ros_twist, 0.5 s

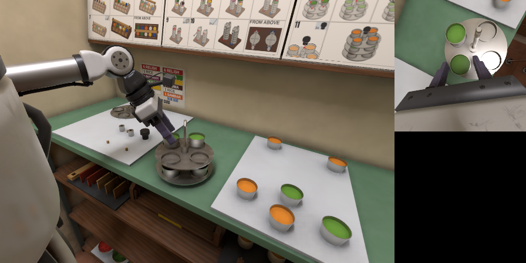R 656 167 100, 33 -42 -85, -79 -62 0, 57. Camera 274 -114 364, 78 40 -48, 48 -88 5

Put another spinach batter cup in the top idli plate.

twist: {linear: {x: 0.000, y: -0.130, z: 0.067}, angular: {x: 0.00, y: 0.00, z: 0.14}}
gripper: {position: 0.066}
